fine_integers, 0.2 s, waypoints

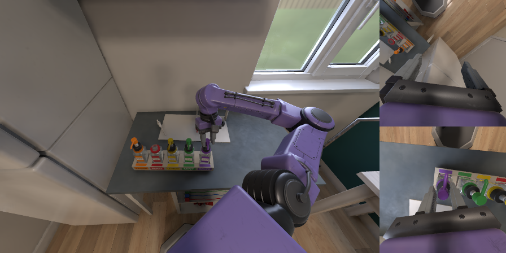R 333 -321 198, -19 7 -98, 35 94 0, 34. L 379 249 534, 0 0 -100, 0 100 0, 94. Base. Head -38 46. Camera 114 -49 649, 55 -43 -72, -61 -79 0
33277,-32121,19791,-5169,-28909,-574,3357,37939,24946,53364,0,31406,16,9400,0,0,0,-6609,8043

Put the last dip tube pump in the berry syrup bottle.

33287,-32127,21429,-5167,-28915,-563,3357,37942,24955,53353,0,31406,15,9400,-1,1,0,-6606,8041
